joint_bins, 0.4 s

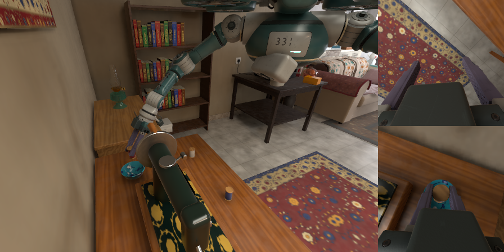R joints 15 55 -32 60 41 -31 38, 382 -508 139, 51 -29 -81, -49 -87 0, 28. L joints 58 45 -56 74 66 -93 21, 397 295 256, 0 0 -100, 0 -100 0, 80. Torso joints 700. Camera 849 -85 577, -82 -30 -48, -34 94 0

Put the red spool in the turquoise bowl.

127 128 130 129 128 127 127 4 128 128 129 128 127 127 128 255 99
